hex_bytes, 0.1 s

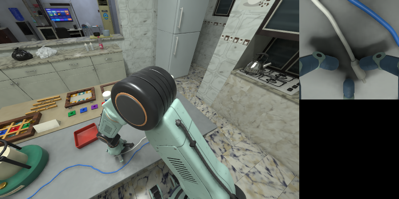R -187 672 227, 1 100 -1, -51 0 -86, 35, tips 0 -26 133, 22 13 133, -22 12 133. Base. Camera 678, 0 68 73, 100 0 0

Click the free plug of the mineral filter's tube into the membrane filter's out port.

8197E97BE800800800C13800800800800800800800800800800800800
